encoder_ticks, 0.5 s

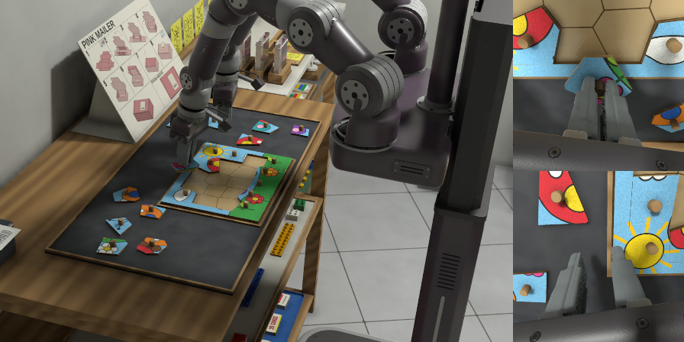R joints -4 40 41 72 1 28 -8, 480 -159 70, -1 1 -100, -19 98 1, 28. L joints -19 57 9 90 -5 15 13, 507 43 69, 15 -3 -99, 18 98 0, 10. Torso joints 760. Base. Camera -156 1605 1041, 25 -82 -51, -95 -32 4
2003,2499,2514,2862,2056,2369,1961,28,1836,2691,2154,3074,1997,2219,2194,10,760,0,0,2048

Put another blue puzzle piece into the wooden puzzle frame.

2101,2603,2427,2741,2049,2472,2062,28,1838,2339,2657,3056,1532,2144,3074,0,760,0,0,2048
